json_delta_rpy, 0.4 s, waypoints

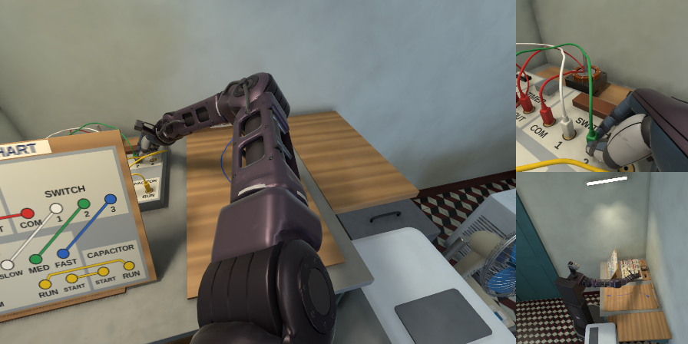R 505 -560 57, 53 39 -75, 60 -80 0, 0, tips 14 30 104, 13 48 105, 6 38 53, -9 37 47, -18 35 42. Base. Head -80 42. Camera 62 -84 485, 13 -73 -67, -98 -17 0

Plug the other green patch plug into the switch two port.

{"arm": {"position": {"x": -1.5, "y": 1.9, "z": -10.9}, "rotation": {"roll": 0.1, "pitch": 0.8, "yaw": 0.1}, "thumb": {"thumb_x": 2.9, "thumb_y": 26.8, "thumb_z": -13.0}, "index": {"index_x": 5.7, "index_y": -27.1, "index_z": -14.7}, "middle": {"middle_x": 0.0, "middle_y": 0.0, "middle_z": -0.1}, "ring": {"ring_x": -0.1, "ring_y": 0.1, "ring_z": 0.6}, "little": {"little_x": 0.5, "little_y": -0.5, "little_z": 0.4}}, "base": {"forward": 0.1, "left": 0.0, "turn_left": 0.0}}
